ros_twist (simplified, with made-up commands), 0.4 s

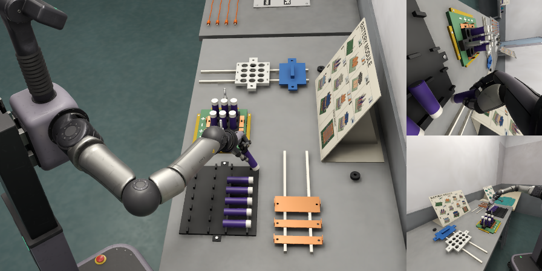R 500 -320 82, 38 -32 -87, 64 77 0, 8, tips 13 25 104, 13 55 105, 6 37 56, -8 34 50. Base. Camera -195 -1310 1263, 36 65 -67, 82 -56 -9

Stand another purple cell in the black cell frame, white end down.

twist: {linear: {x: 0.056, y: 0.114, z: 0.091}, angular: {x: 0.29, y: 0.13, z: -0.47}}
gripper: {position: 0.000}
thumb: {thumb_x: 0.000, thumb_y: 0.000, thumb_z: 0.000}
index: {index_x: 0.000, index_y: 0.000, index_z: 0.000}
middle: {middle_x: 0.000, middle_y: 0.001, middle_z: -0.002}
ring: {ring_x: 0.000, ring_y: 0.001, ring_z: -0.003}
cmd_vel: {linear: {x: 0.000, y: 0.000}, angular: {z: 0.000}}
